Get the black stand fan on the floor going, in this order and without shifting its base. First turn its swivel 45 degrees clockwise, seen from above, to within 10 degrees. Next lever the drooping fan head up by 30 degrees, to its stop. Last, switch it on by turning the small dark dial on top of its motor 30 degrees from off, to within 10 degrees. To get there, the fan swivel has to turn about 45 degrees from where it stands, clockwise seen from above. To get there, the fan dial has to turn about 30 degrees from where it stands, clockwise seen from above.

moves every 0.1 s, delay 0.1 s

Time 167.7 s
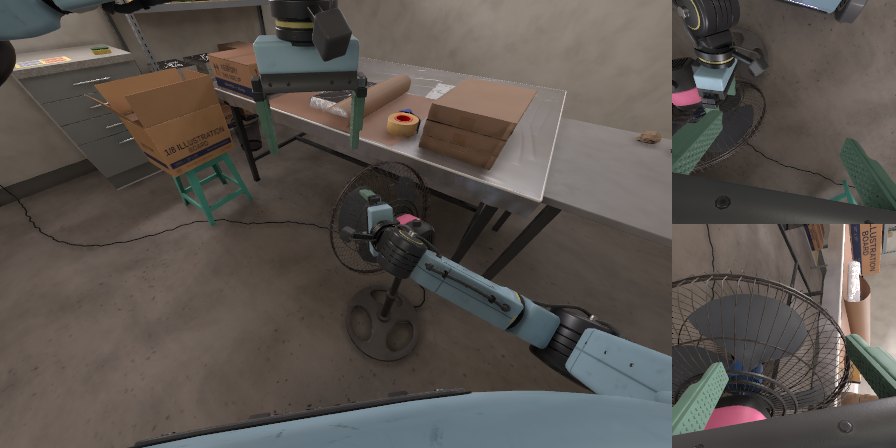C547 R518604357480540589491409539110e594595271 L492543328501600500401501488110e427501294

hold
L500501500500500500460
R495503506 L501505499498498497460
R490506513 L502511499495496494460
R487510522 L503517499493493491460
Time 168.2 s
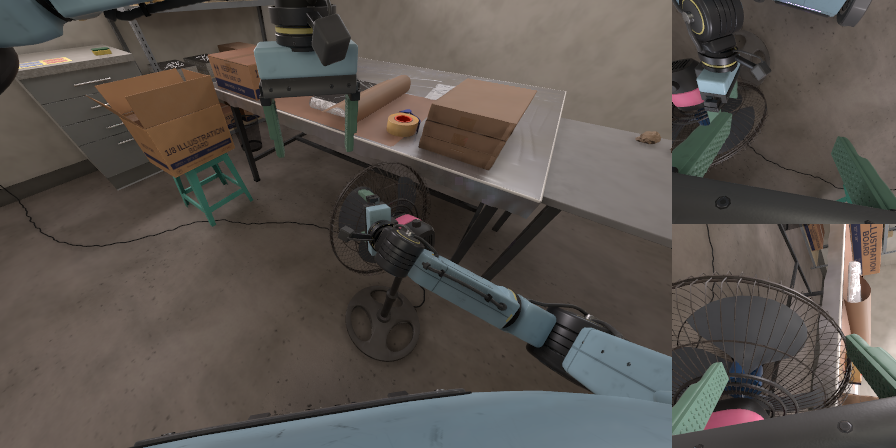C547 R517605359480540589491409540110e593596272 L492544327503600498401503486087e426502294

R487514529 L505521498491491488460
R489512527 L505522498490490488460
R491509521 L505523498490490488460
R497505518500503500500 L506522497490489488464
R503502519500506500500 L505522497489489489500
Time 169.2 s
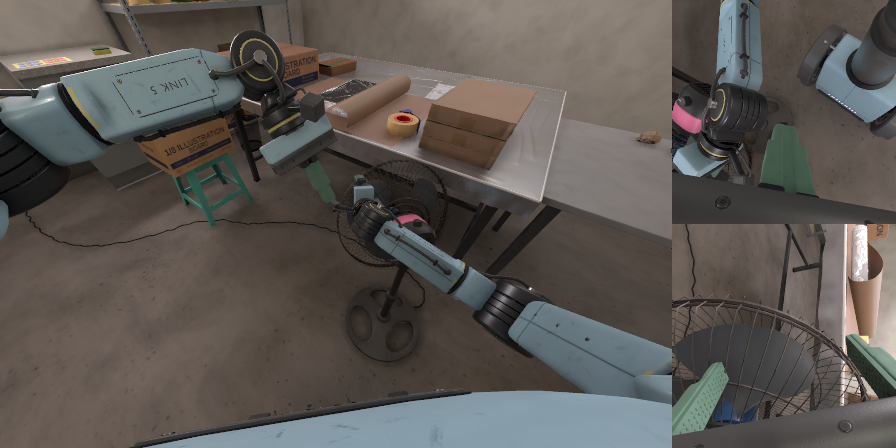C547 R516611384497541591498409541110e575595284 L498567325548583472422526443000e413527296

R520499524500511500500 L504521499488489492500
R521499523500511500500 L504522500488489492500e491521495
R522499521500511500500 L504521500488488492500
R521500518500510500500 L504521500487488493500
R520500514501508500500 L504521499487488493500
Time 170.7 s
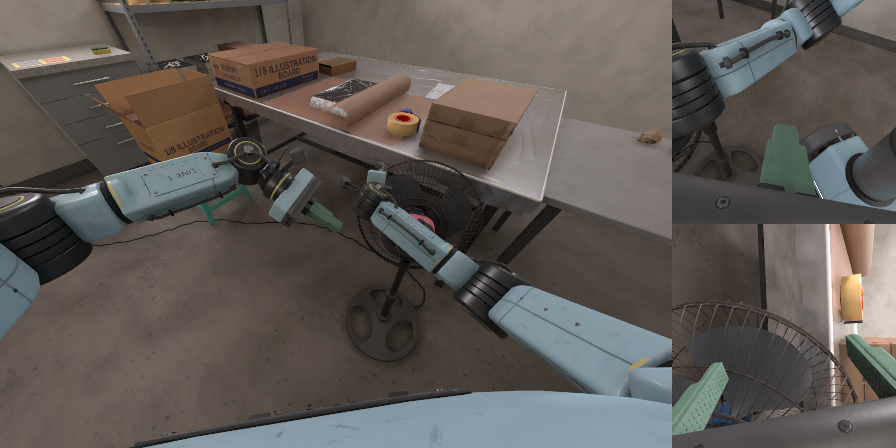C547 R532607394524541588511409539110e568591290 L502585325581550470463505407000e405552290

R495490447502501499500 L509499506481483493500
R498494445 L511500507480483493500
R505498445502501499500 L512500509480483494500
R510503446502502499500 L514501511480483494500
R516508449502502500500 L516502512480483494500
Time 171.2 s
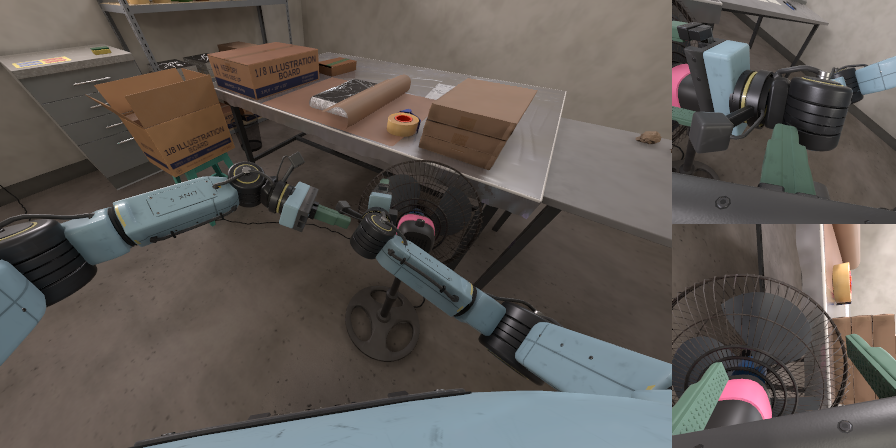C547 R532604365526537589510407536110e577600276 L508585329594530484492471404000e403559287

R521513452 L517503513479483495500
R527519456502501499500e534501465 L519504514478483496500
R532523461502502499500 L521505515479484496500
R535527468502502499500 L522506517479484496500
R535529474 L523507518479484496500
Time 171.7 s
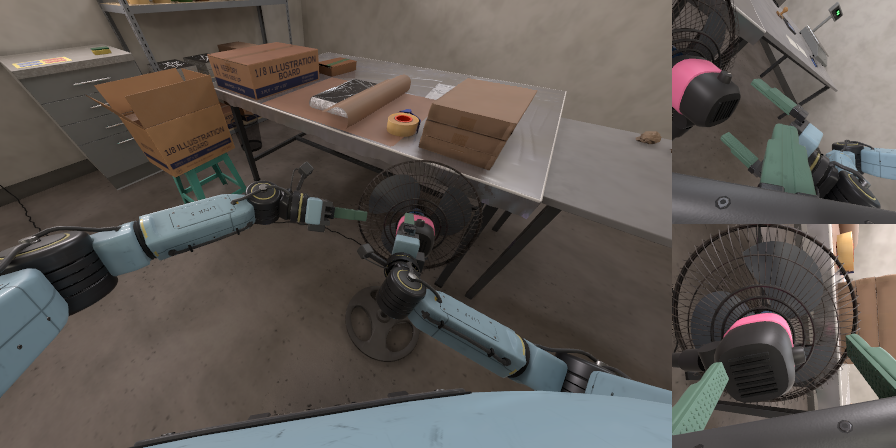C547 R546613341529535589511406533110e593602256 L518588337598519504516436425000e407565287

R532526481 L524509518479483496500
R525521488501501500500 L525510519479483496500
R514512494 L526512519479484496500
L526513520479484497500
L526515520478484497500
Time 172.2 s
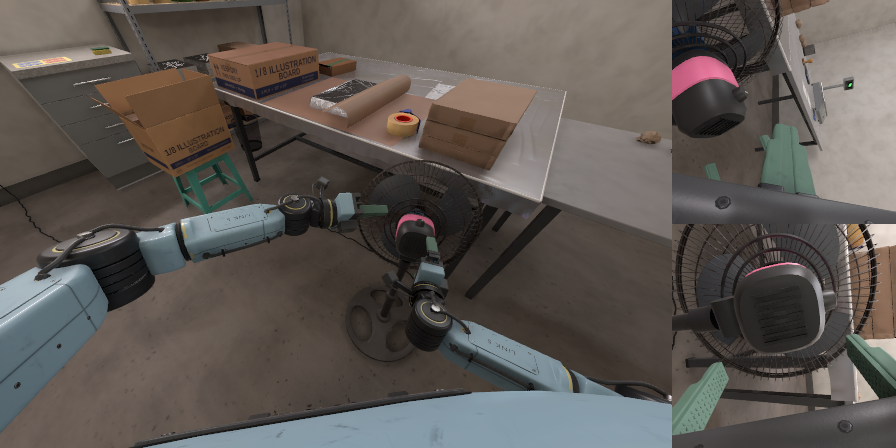C547 R558624334530533589511405531110e605598245 L532593347595518526527411464000e419567290

L527516520478483497500
L528519519479483497500
R500500500 L527520519480484498500
L524519517485489499500
L521517514492493499500
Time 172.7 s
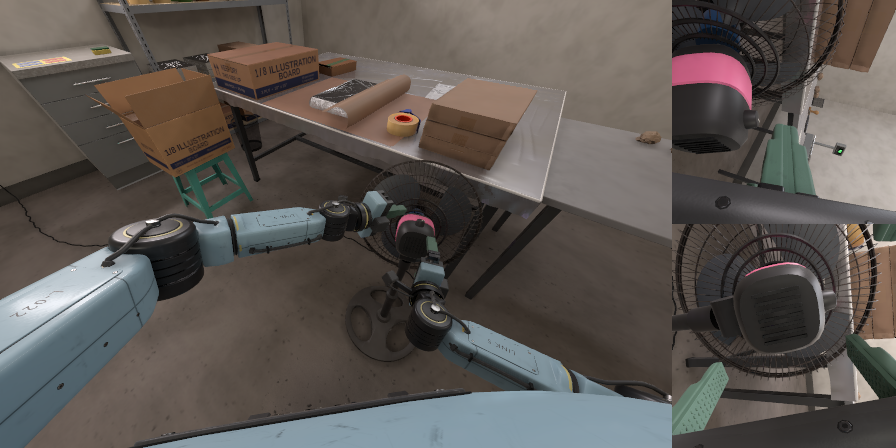C547 R558624334531533589511406531110e605598245 L547603357585527545526404509000e438565294

L517516509
L513512507
L506507504
hold
hold
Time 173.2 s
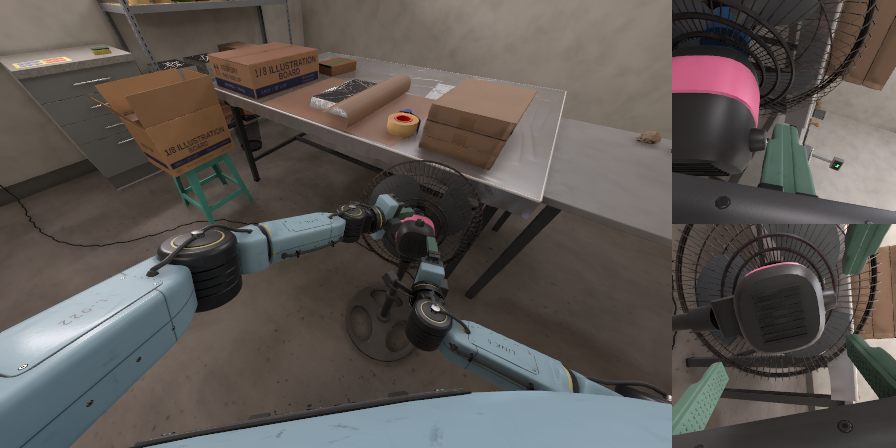C547 R558624334531533589511406531110e605598245 L553609361584529547525404514000e453568292

hold
R504504511 L501501499
R508508522499500500500 L503503497
R512511529 L504506495
R512512531 L503507494
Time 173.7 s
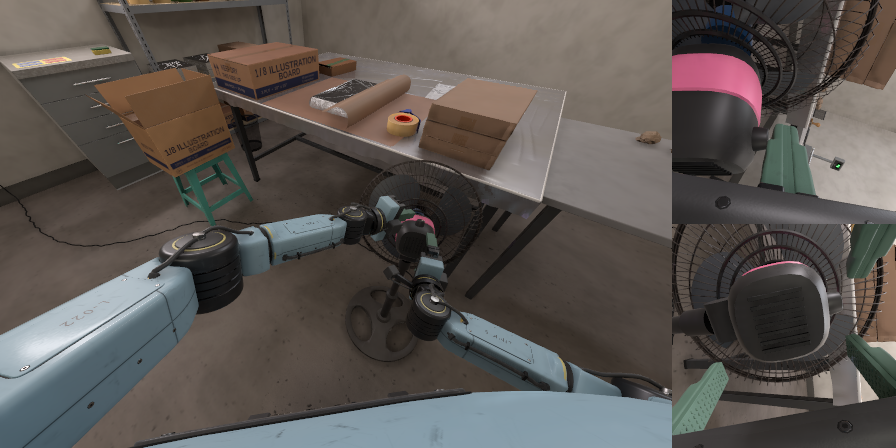C547 R561626340531533589511406532110e605598247 L554610360584529547525404514000e453569291

R510511527 L502508494
R507508520 L501508495
R505505513 L500507497500500501500
R503504508 L500506498
R501506502 L500506498
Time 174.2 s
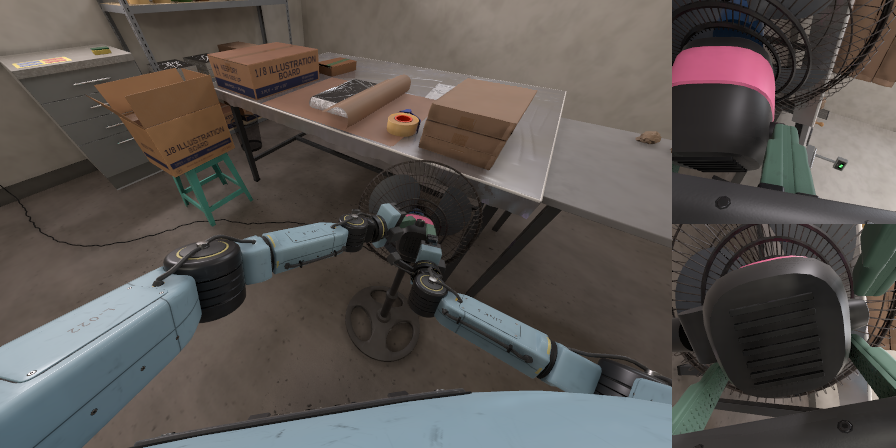C547 R565631352531533589511406532110e603597253 L555614358583530547526404514000e454572289

R499509498 L499507496
R498512495500500499500e498501499 L499507497
R498515494500499499500 L499510496
hold
R497516492 L499511496
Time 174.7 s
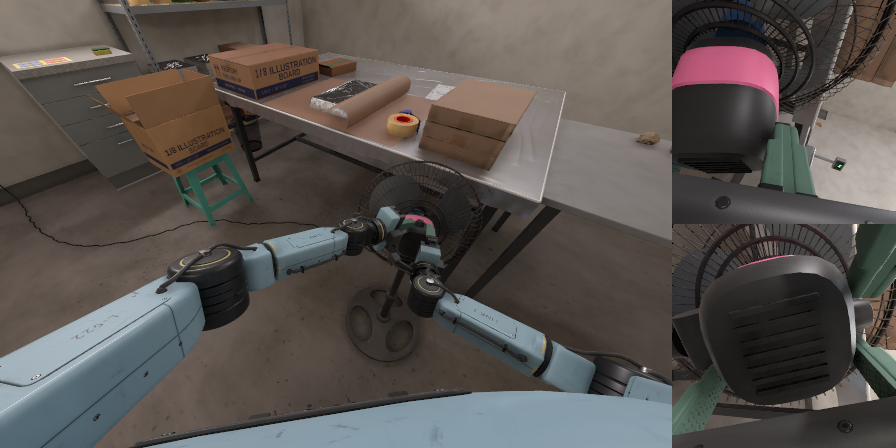C547 R565632353531529590511404527110e603598254 L555616358583528548524404513000e455575288

L499511496498501502500
hold
hold
R497515492496499499460
R498515492496499499460
R497516492496499499460
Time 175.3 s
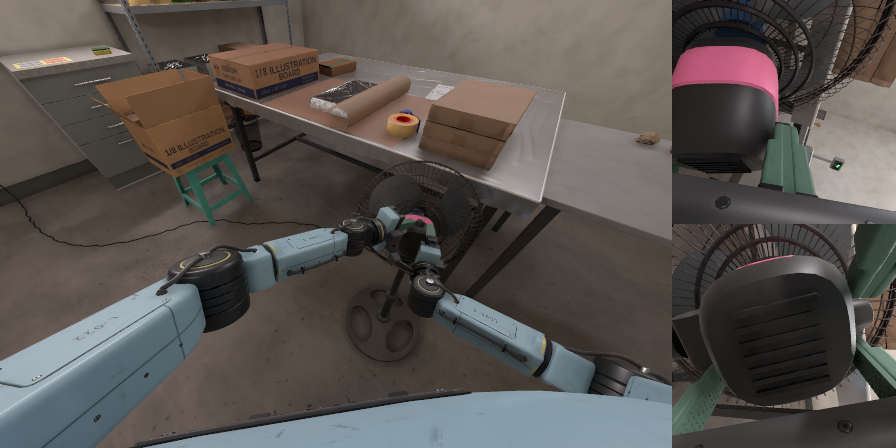C547 R565632353531529590511404527110e603598254 L555615358583527548524404513000e455576288

R497519490496499499460
R497519490496499499490
R497519490496499499490
R497519491497499499490 L499511495
R498518491500499499500 L498512494
R498517491502499498500 L498513492
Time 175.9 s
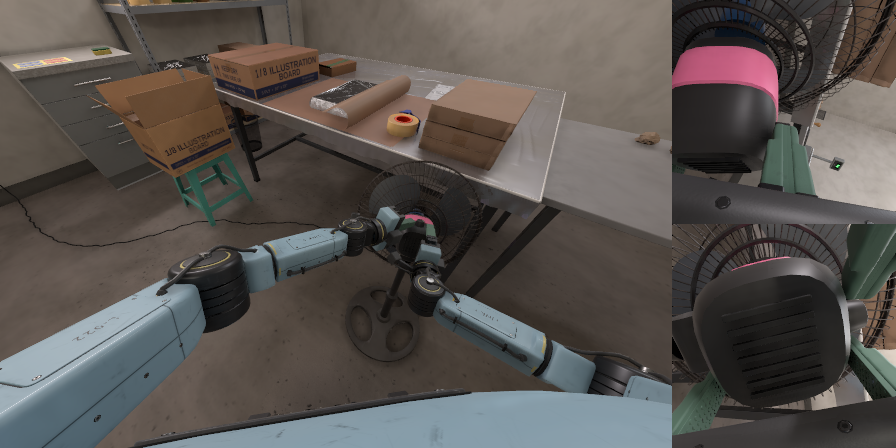C547 R565631354531528591511404526103e603598254 L555615358583527548524404513000e455576288

R497516489503499498500 L497513490
R496516488505499497500 L496514488
R496515487506499497500 L495515486
R496515487508499496500 L495516484
R495516486508499496500 L495517484
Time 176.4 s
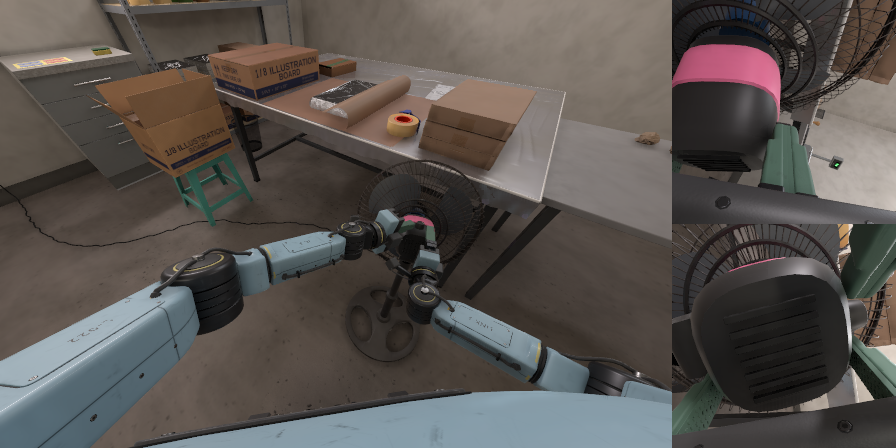C547 R565631352532517593508401515105e601599252 L554615355584526548523404513000e451577287

R495516486508499496500 L495517484
R495516486507499496500 L495517484
R495516486507499496500 L495518484
R495516487507499496500 L495518484
R496516488507499496500 L496518486
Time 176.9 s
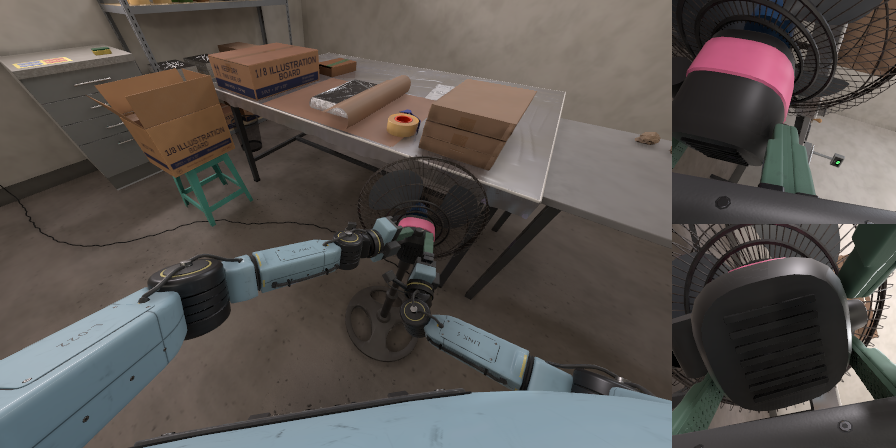C547 R564631349533497594501400496105e597602251 L552617350584526548523404513000e446580286

R496516488506499496500 L496519487
R496516489506499496500 L496520487
R496516489507499496500 L496520487
R496516490506499496500 L497520489
R497515492505499496500 L497519491
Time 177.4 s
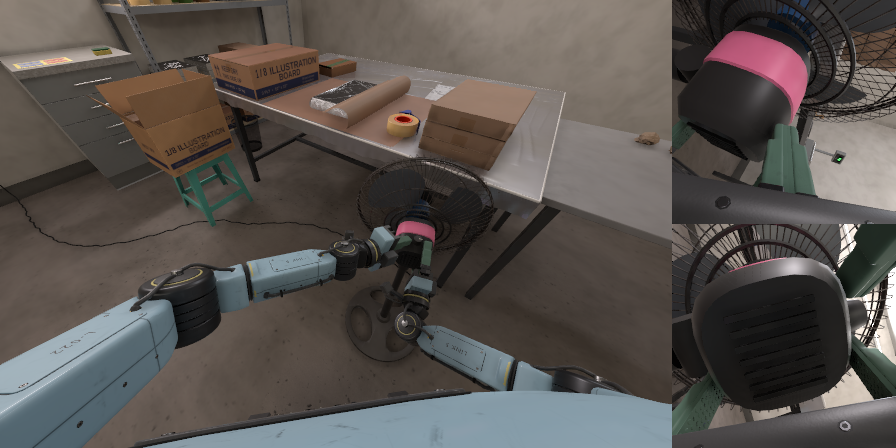C547 R563633346532478592495402479104e592604252 L550619344584526547523404513000e442583284

R497514493503499497500 L498518494
L499516497
hold
R498513495
hold
R498511496499499499510 L499511498498500503500
R499506496 L500502499499500501500
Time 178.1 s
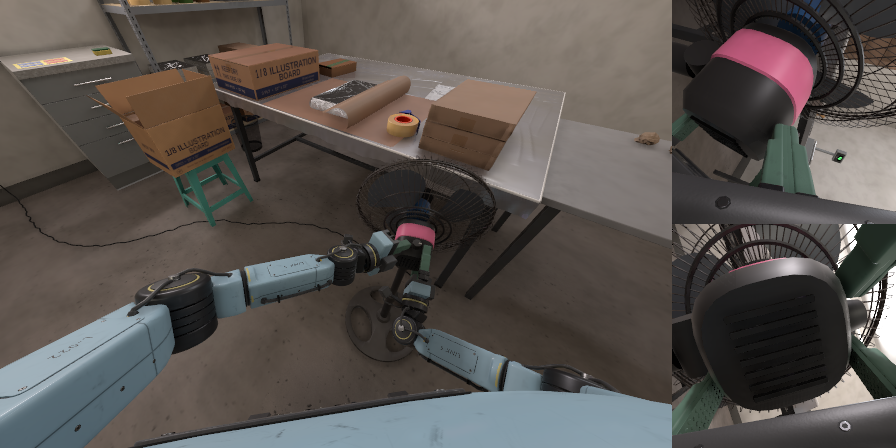C547 R563633345532472591493404472104e590605253 L549620342584526547523403513000e441584283

R499503497500500499500 L497495498500500501500
R500498499 L493488495
R498499494 L485481492
R495503484 L477479487
R492504475499500502500 L470478482
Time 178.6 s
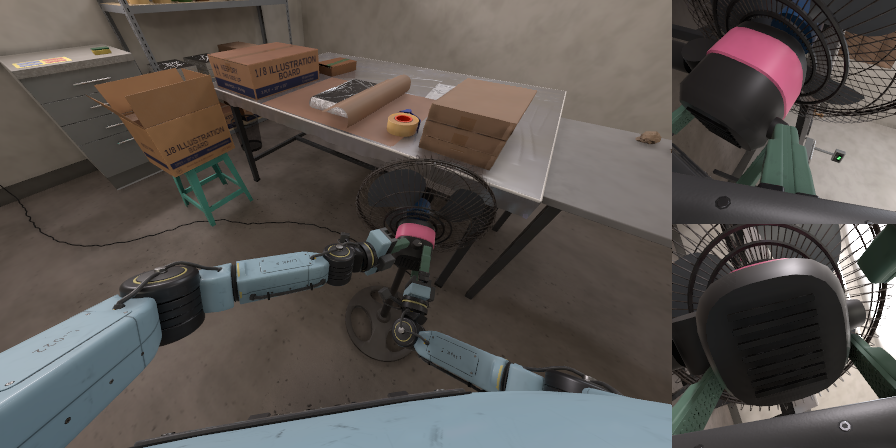C547 R562634343532472591493404473110e590605251 L546615339584527548523404513000e434581285

R491503469497500506500 L464477479
R493500473495500510500 L461478478
R495498483493501513500 L459479477
R498497491491501515500 L461481478
R499495494491501517500e511496492 L465485482
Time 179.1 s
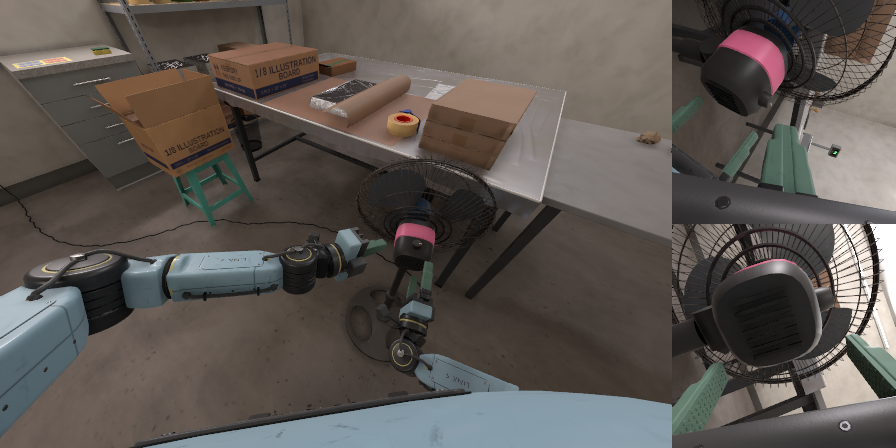C547 R558634330535484592506402480110e592606242 L526603328583527548524404513000e410572284

R498494495491501517500 L472489486
R497493496491501516500 L480492489
R498491497490501516500 L487495493
R498490498490501517500 L495498497
R498490499491501517500
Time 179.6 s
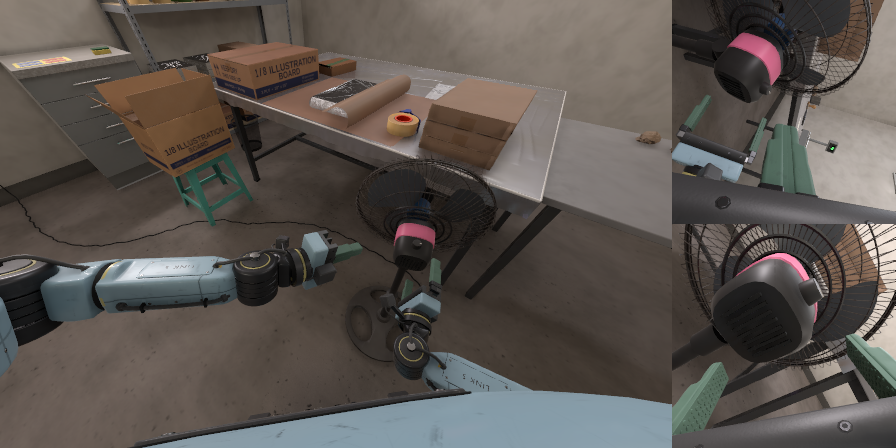C547 R557630327537511592536407497110e598603237 L512597321584527548524404513000e396567278

R498489500491501516500
R498488501491501516500
R497488502491501517500e507496505
R497488503491501517500
R498487505490501516500
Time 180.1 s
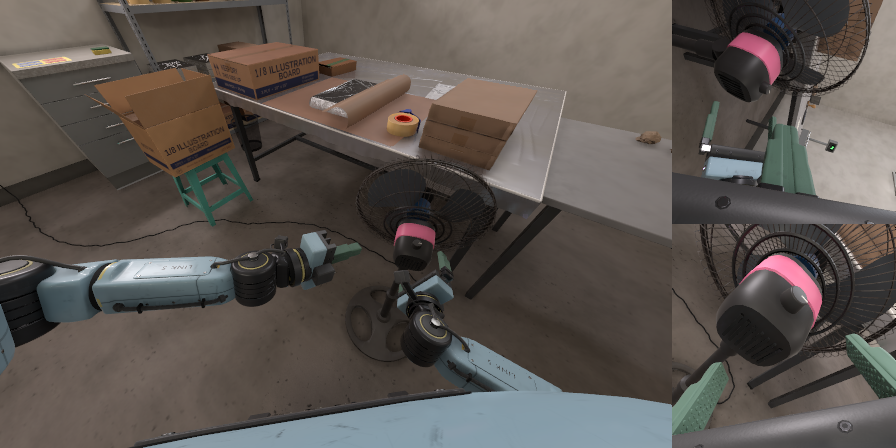C547 R555624327530538587564424512110e601601237 L512597321584527548524404513000e395567278

R498487505490501516500
R497487506491501517500
R497488507491501516500
R497488508490501516500
R497488509490501517500
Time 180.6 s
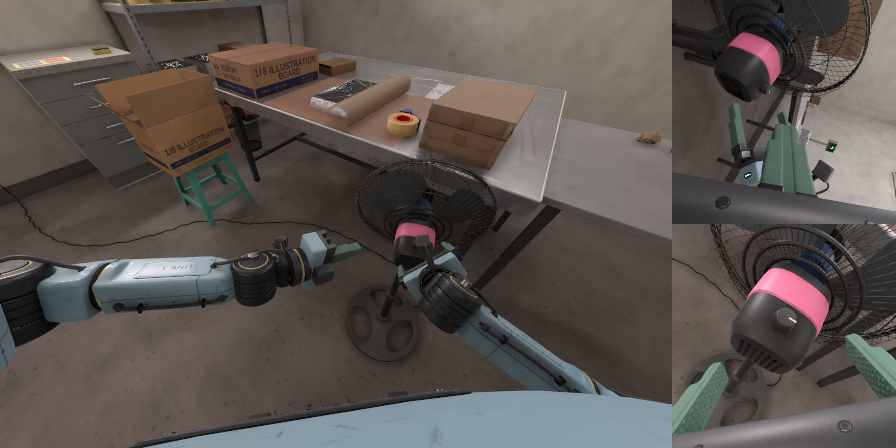C547 R554617330516560578584450522110e603600241 L512597321584527548524404513000e395567278

R497488510491501517500
R497489511491501517500
R497490512490501517500
R498490515492501513500
R499490518496501507500
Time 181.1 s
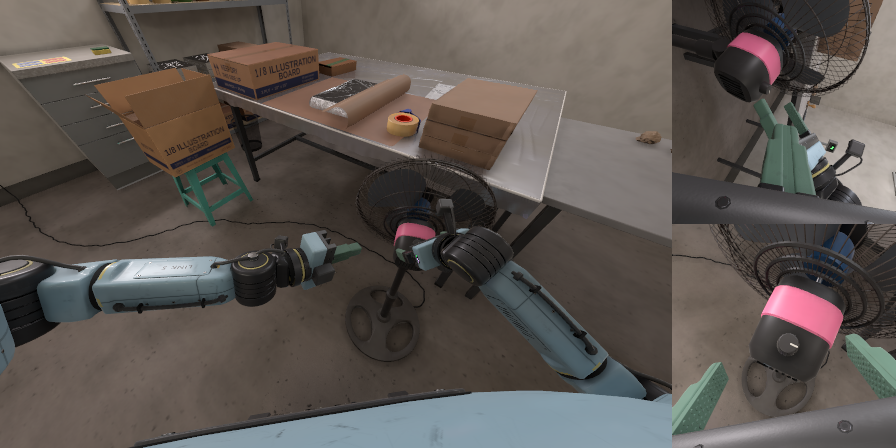C547 R552610336495575566595483527110e603598249 L512597321584527548524404513000e395567278

R500492515498500503500
R500497507
hold
R500500500
hold
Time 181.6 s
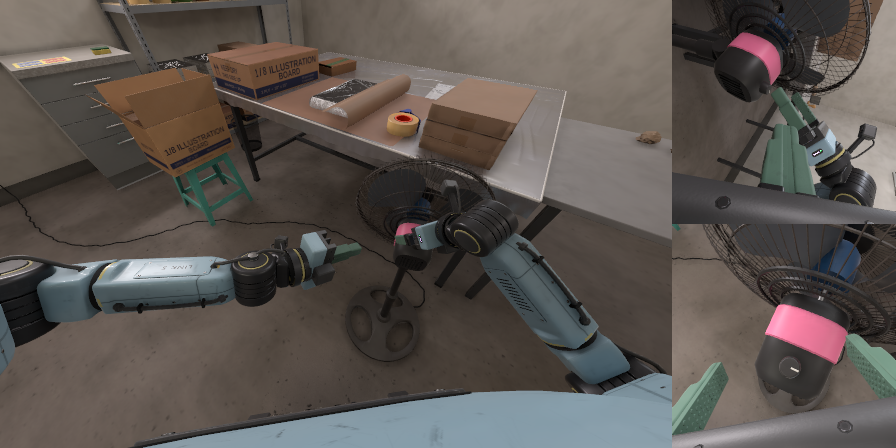C547 R552607341490577563596491527110e602598256 L512597321584527548524404513000e395567278

R500504501500500500460
R500511502500501500460
R500517503500501500460
R500518503500501501460
R500516503500500501468
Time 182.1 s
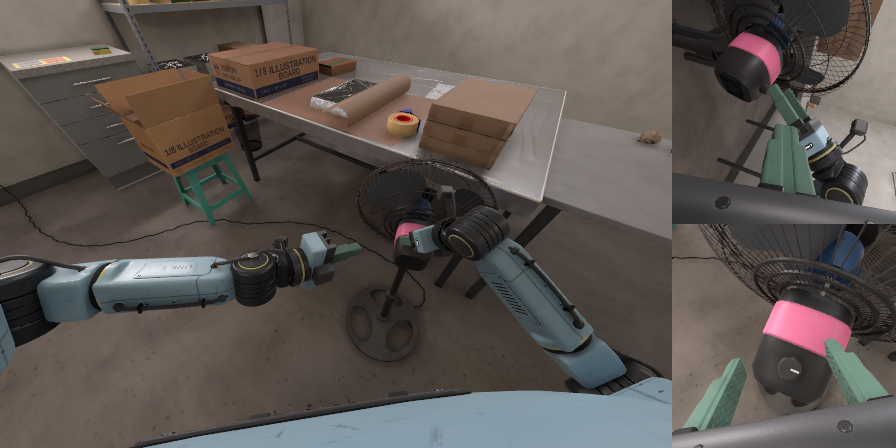C547 R552612342490577563596491526067e601599254 L512597321584527548524404513000e395567278

R501513502
R501509502
R500507501
R500504500
R500502500
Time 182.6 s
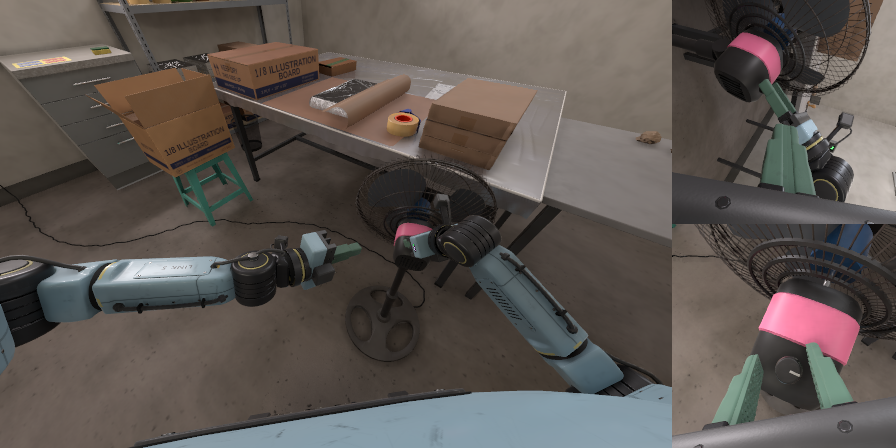C547 R552618343490577563596492526042e600600252 L512597321584527548524404513000e395567278

hold
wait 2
R500500500500500500460
R500500500500500500460
R500500500500500500460
hold
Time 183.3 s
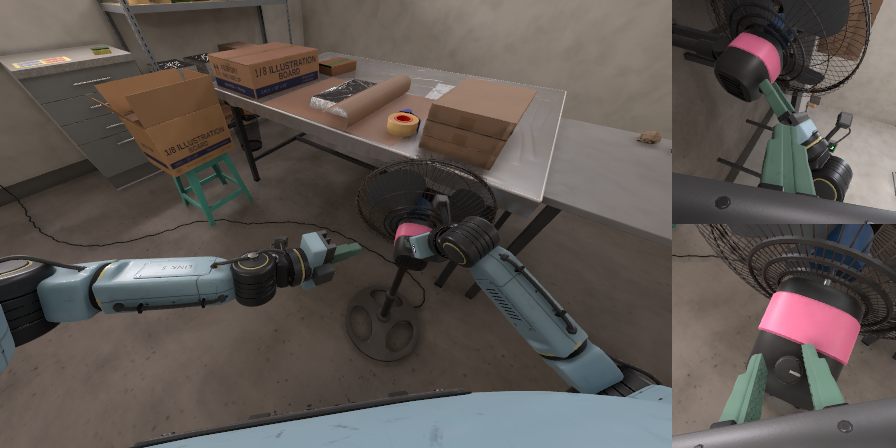C547 R552618344490577563596491526027e600600252 L512597321584527548524404513000e395567278

hold
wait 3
R499500499500502500500
R499500499500505501500
R499500499500509501500
R499500499501514502500
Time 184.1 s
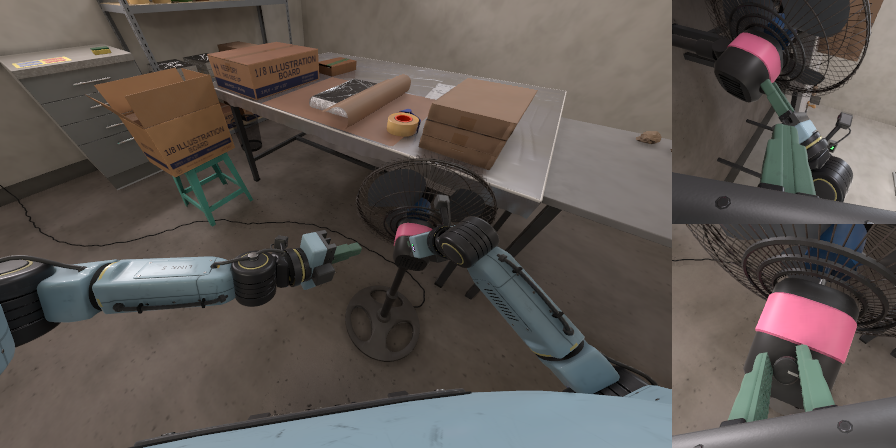C547 R553618344493577563597492521024e599600252 L512597321584527548524404513000e395567278

R499500499501516503500
R499500499501516503500
R499500499501516503500e482507502
R499500499501517503500
R499500499501515502500
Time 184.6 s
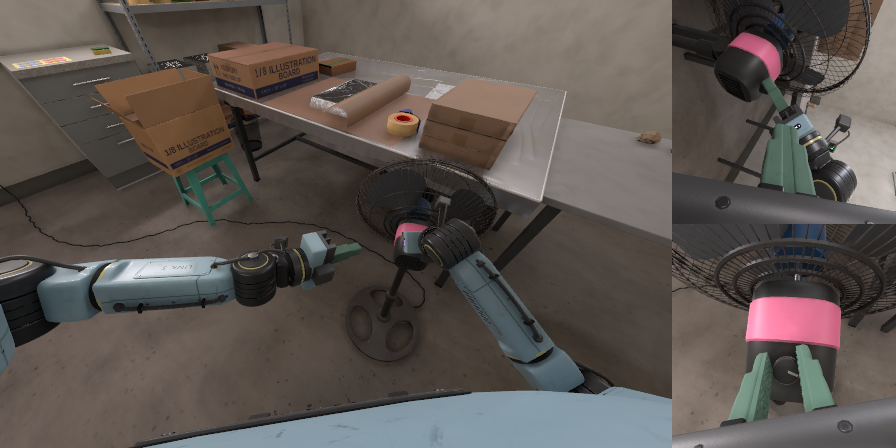C547 R553618344508576565600496492024e590605252 L512597321584527548524404513000e395567278

R498500499500511502500
R498500498500507502500
hold
hold
hold
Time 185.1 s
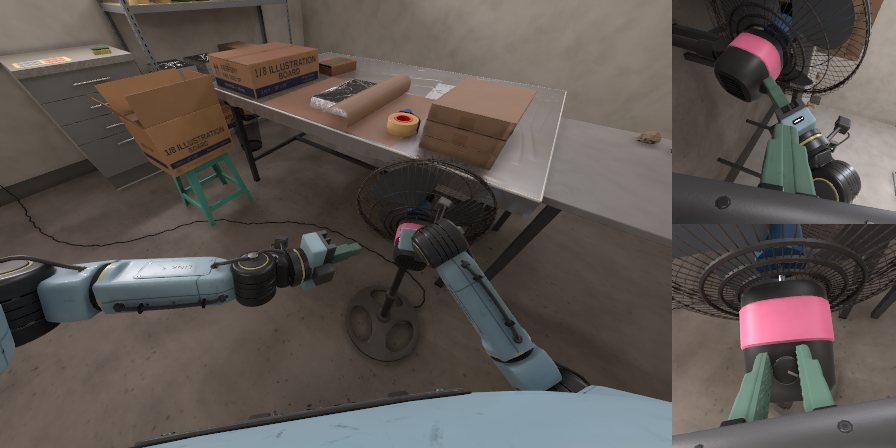C547 R554618344517576563597498477024e584607252 L512597321584527548524404513000e395567278

R500500500500500500500
hold
hold
hold
R500500500500500500521
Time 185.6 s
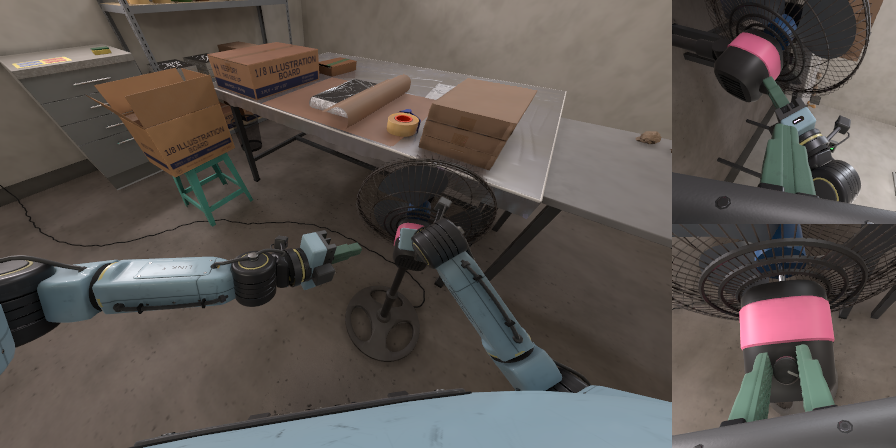C547 R554618344517576563597498477024e584607252 L512597321584527548524404513000e395567278

hold
hold
hold
hold
hold
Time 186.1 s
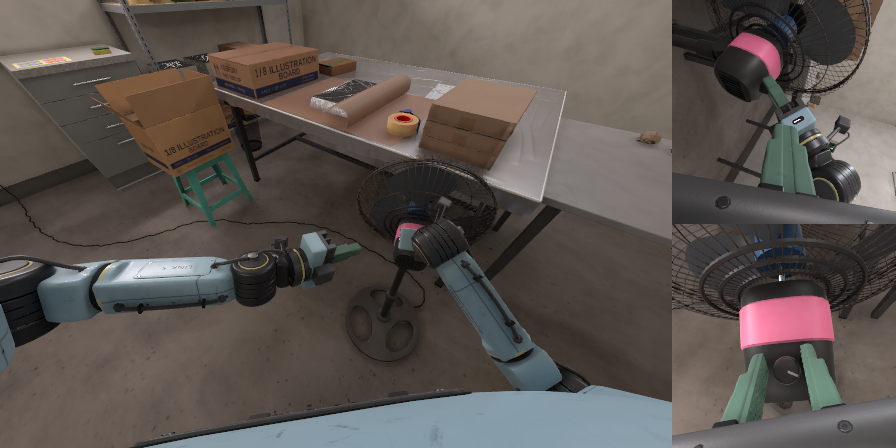C547 R554618344517576563597498477039e584607252 L512597321584527548524404513000e395567278

hold
hold
hold
hold
hold
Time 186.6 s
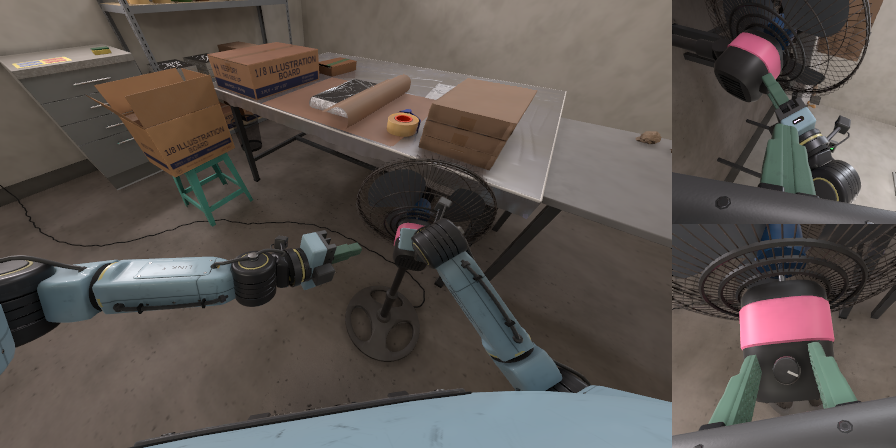C547 R554618344517576563597498477045e584607252 L512597321584527548524404513000e395567278

hold
hold
R500490497500500500540 L500500500500500500540
R502479494499500501540 L500500500500500500540
R511469490499500501537 L500500500500500500540
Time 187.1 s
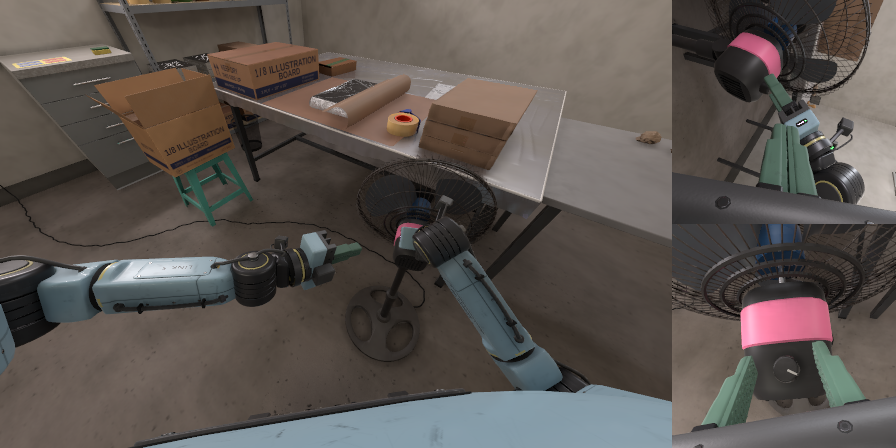C547 R554615343516576563597498477060e584607253 L512597321584527548524404513007e395567278

R523464485500500500500 L500500500500500500540
R534467481 L500500500500500500540
R540474480 L500500500500500500540
R544481480 L500500500500500500533
R545486481
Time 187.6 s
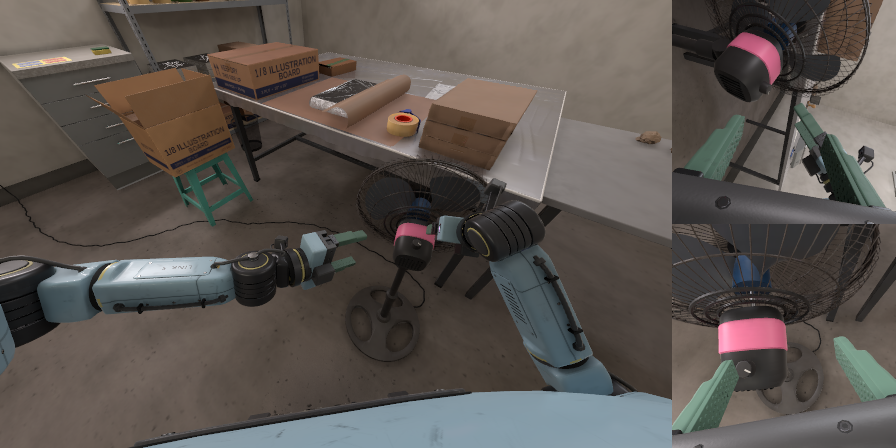C547 R570599334516576563597499477090e593604251 L512597321584527547523404513079e395567278

R537490484 L500500500
R526494489
R514497494
R505499498
hold
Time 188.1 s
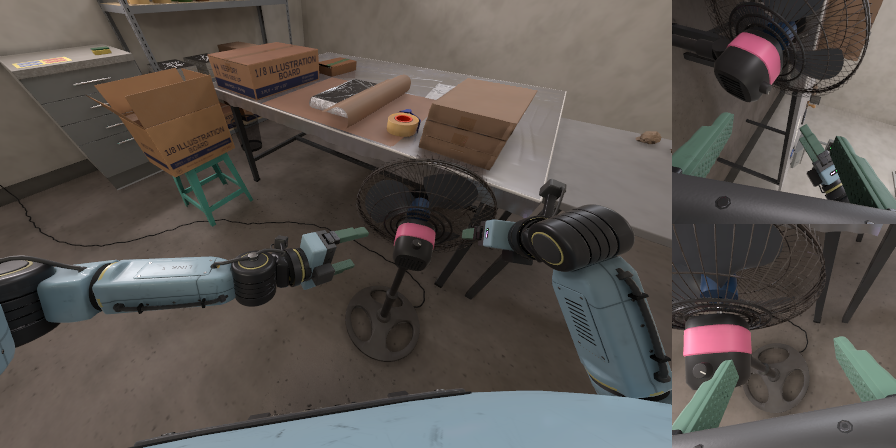C547 R585595327516576563597498477090e603600240 L512597321584527547523404513090e395567278

hold
hold
hold
hold
hold
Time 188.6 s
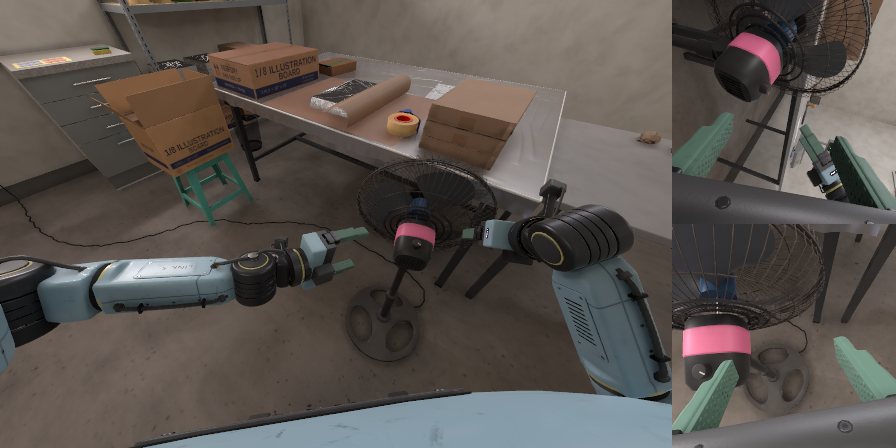C547 R585595327516576563597498477090e603600240 L512597321584527547523404513090e395567278

hold
hold
hold
hold
hold
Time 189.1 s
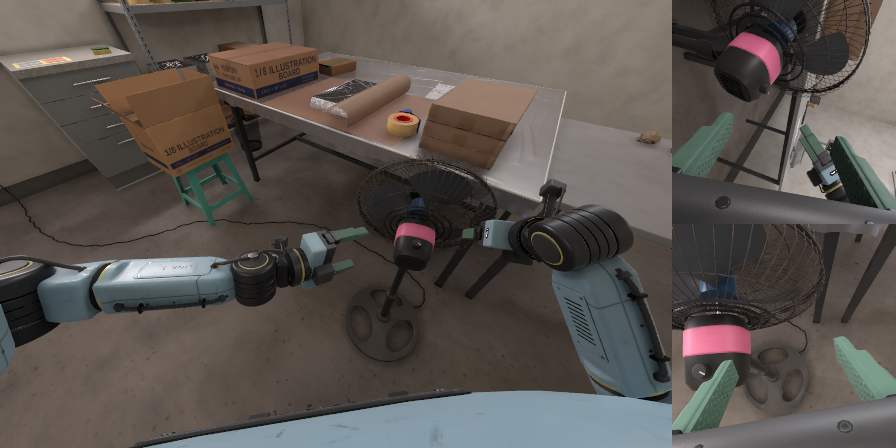C547 R585595327516576563597498477090e603600240 L512597321584527547523404513090e395567278

hold
hold
hold
hold
hold
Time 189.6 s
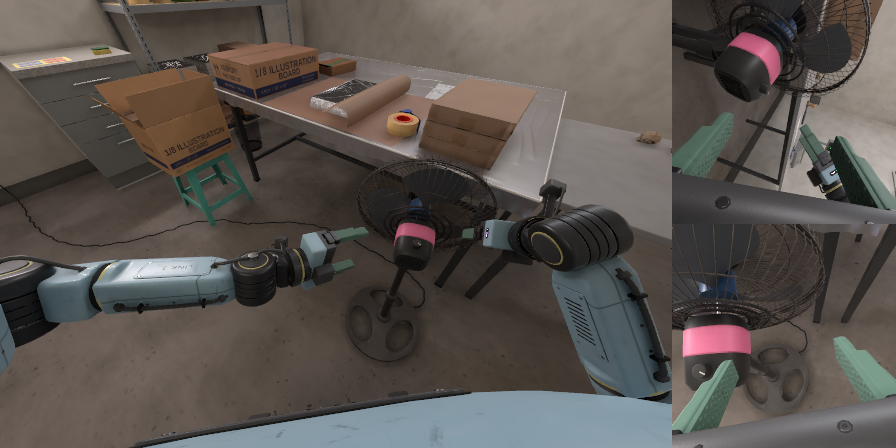C547 R585595327516576563597498477090e603600240 L512597321584527547523404513090e395567278

hold
hold
hold
hold
hold
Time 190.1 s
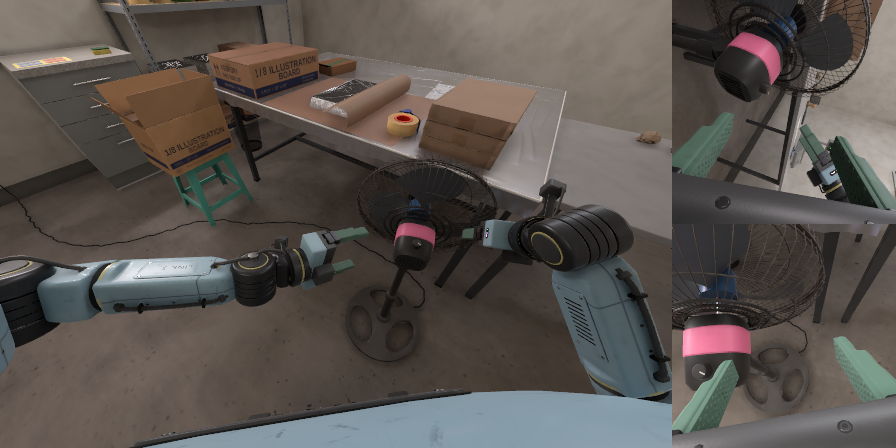C547 R585595327516576563597498477090e603600240 L512597321584527547523404513090e395567278

hold
hold
hold
hold
hold
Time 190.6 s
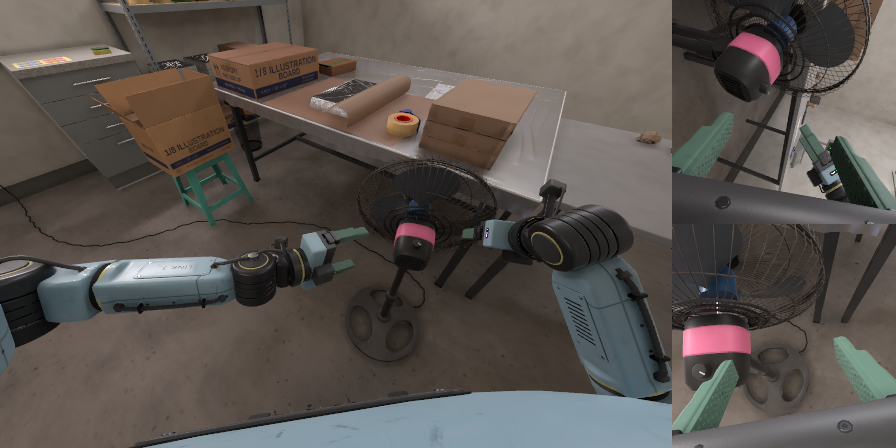C547 R585595327516576563597498477090e603600240 L512597321584527547523404513090e395567278

hold
hold
hold
hold
hold
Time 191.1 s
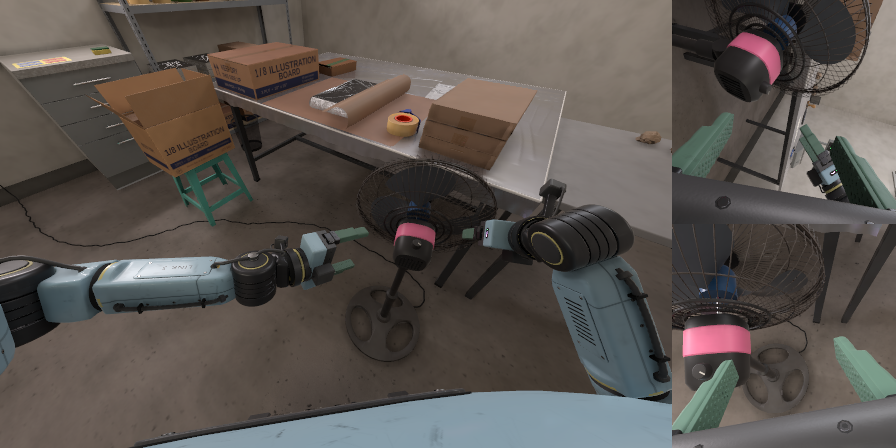C547 R585595327516576563597498477090e603600240 L512597321584527547523404513090e395567278

hold
hold
hold
hold
hold
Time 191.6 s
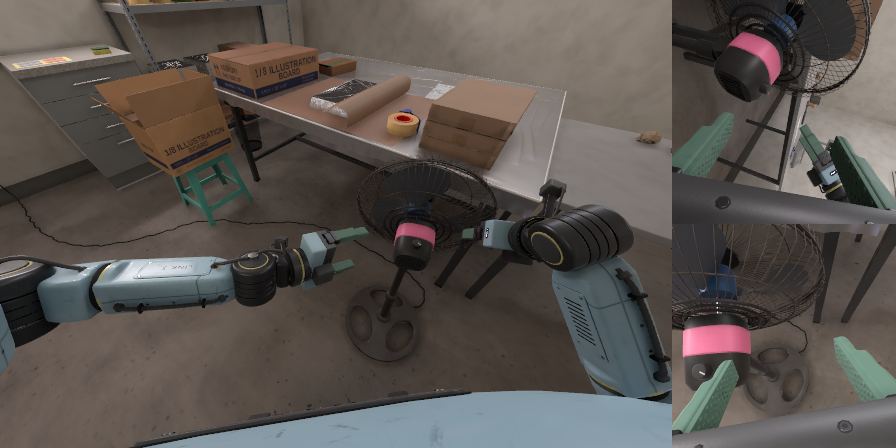C547 R585595327516576563597498477090e603600240 L512597321584527547523404513090e395567278

hold
hold
hold
hold
hold
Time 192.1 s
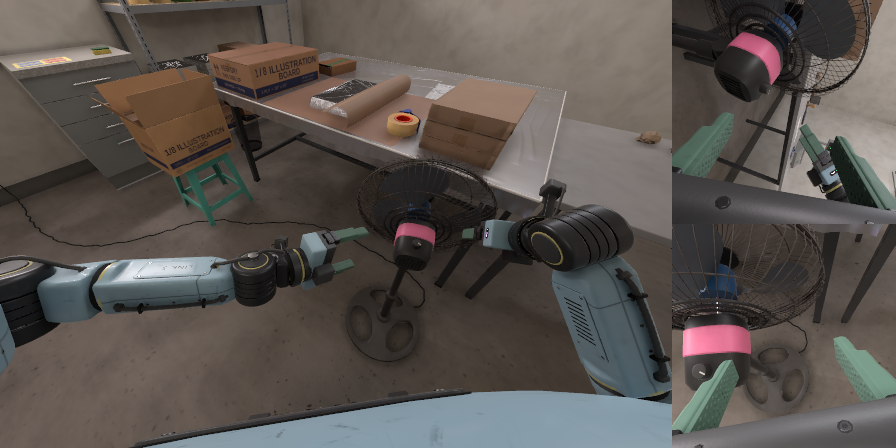C547 R585595327516576563597498477090e603600240 L512597321584527547523404513090e395567278

done
